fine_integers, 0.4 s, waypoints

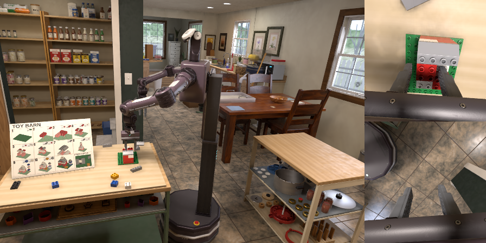R 508 -203 123, 0 0 -100, 96 -30 0, 44. L 367 410 95, 0 0 -100, 90 44 0, 44. Base. Camera -188 1721 789, 16 -93 -33, -98 -19 5
50829,-20301,12346,25284,18629,-7,4350,36663,41030,9519,16630,26615,-36,4447,0,0,0

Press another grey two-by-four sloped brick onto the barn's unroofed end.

50794,-20310,12336,25329,18644,-56,4350,34527,44095,13989,14668,27781,20,8147,-14,8,1
